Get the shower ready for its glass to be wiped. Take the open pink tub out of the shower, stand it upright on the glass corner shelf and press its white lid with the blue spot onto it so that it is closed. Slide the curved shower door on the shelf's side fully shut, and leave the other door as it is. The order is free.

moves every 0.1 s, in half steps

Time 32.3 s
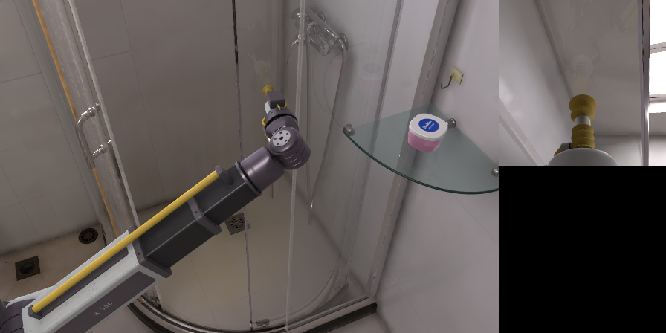C545 R505677486482500598402500482040e493688430

R498500508
R499500510
R499500510
R499500510
R497500511
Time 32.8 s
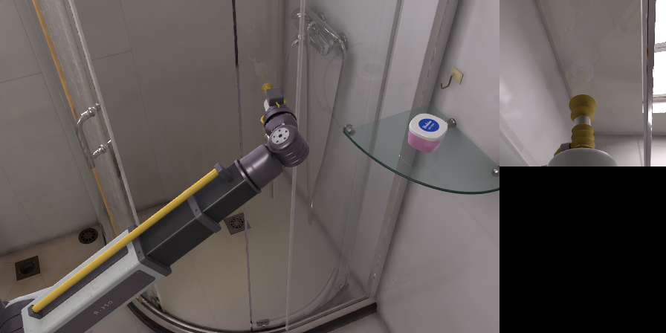C545 R505677488482500598402500482000e493689432

R499500510
R499500510
R500500496
hold
hold
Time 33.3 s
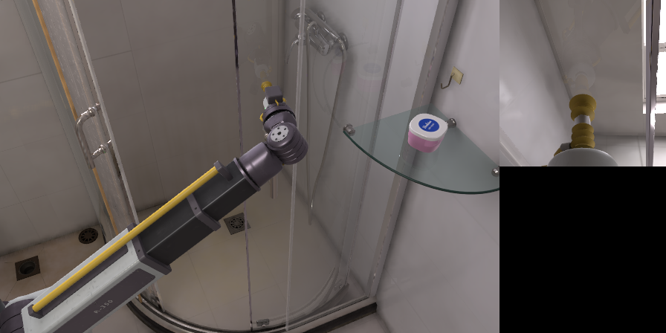C545 R504677489482500598402500482000e493689433

hold
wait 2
R492500502
R482502506500502500500
R465502504500506500500
R447502500498510501500
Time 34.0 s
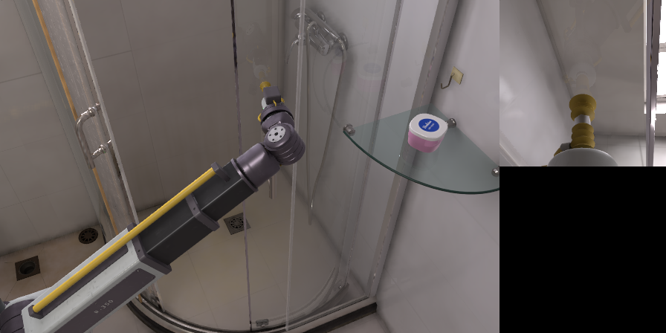C545 R503677489485500599401500485000e490689433

R430502499500510500500
R424502500500512500500
R423502503500512500500
R427502505500512500500
R430502506500512500500
